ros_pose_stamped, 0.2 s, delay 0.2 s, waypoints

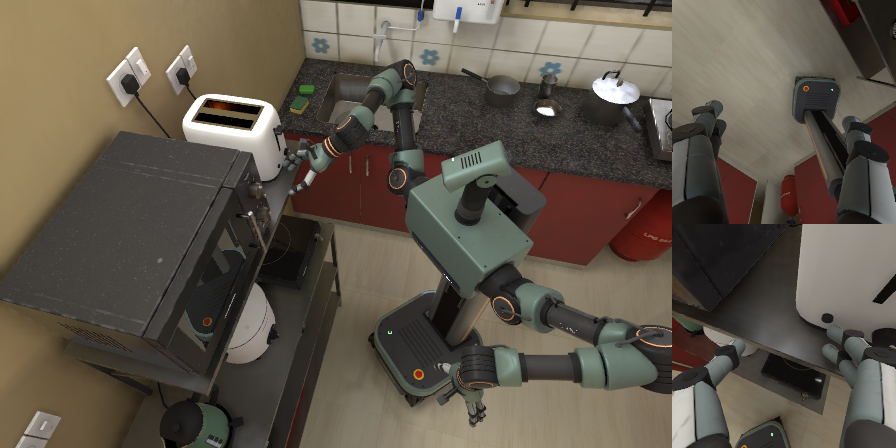R 396 -377 1333, 75 -28 -60, -35 -94 0, 89, tips 0 -53 146, 12 55 147, -12 52 147. L 314 327 1156, 0 0 -100, 0 -100 0, 126, tips 0 75 145, 12 -74 147, -12 -74 147. Camera 640 396 2249, -25 -51 -83, -86 50 -5
right_pose: {position: {x: 0.3962, y: -0.3772, z: 1.3328}, orientation: {x: 0.881, y: -0.160, z: 0.438, w: 0.080}}
right_gripper: {position: 0.0887}
right_thumb: {thumb_x: 0.0000, thumb_y: -0.0526, thumb_z: 0.1457}
right_index: {index_x: 0.0115, index_y: 0.0547, index_z: 0.1472}
right_middle: {middle_x: -0.0115, middle_y: 0.0519, middle_z: 0.1468}
left_pose: {position: {x: 0.3144, y: 0.3271, z: 1.1555}, orientation: {x: 1.000, y: 0.000, z: -0.001, w: 0.001}}
left_gripper: {position: 0.1261}
left_thumb: {thumb_x: 0.0000, thumb_y: 0.0751, thumb_z: 0.1454}
left_index: {index_x: 0.0115, index_y: -0.0741, index_z: 0.1465}
left_middle: {middle_x: -0.0115, middle_y: -0.0741, middle_z: 0.1465}

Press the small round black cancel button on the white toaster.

right_pose: {position: {x: 0.3692, y: -0.3579, z: 1.3410}, orientation: {x: 0.890, y: -0.098, z: 0.442, w: 0.049}}
right_gripper: {position: 0.1261}
right_thumb: {thumb_x: 0.0000, thumb_y: -0.0726, thumb_z: 0.1467}
right_index: {index_x: 0.0115, index_y: 0.0727, index_z: 0.1472}
right_middle: {middle_x: -0.0115, middle_y: 0.0709, middle_z: 0.1479}
left_pose: {position: {x: 0.3130, y: 0.3263, z: 1.1560}, orientation: {x: 1.000, y: 0.000, z: 0.000, w: 0.000}}
